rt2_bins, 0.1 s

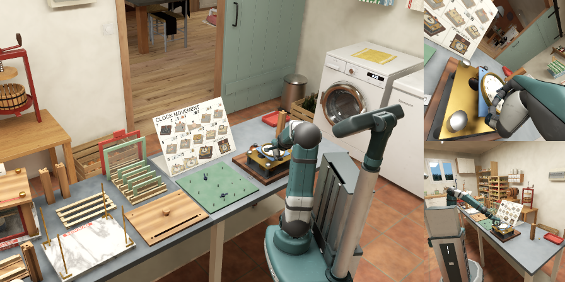R -2 -497 102, -7 -12 -99, -7 -99 13, 0, tips 19 36 107, 19 51 107, 7 45 63. Base. Camera 537 1051 1186, -12 -84 -53, -99 12 3

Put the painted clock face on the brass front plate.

0 129 128 128 128 126 126 255 128 128 128 128 128 128 128 128 128 128 128 128
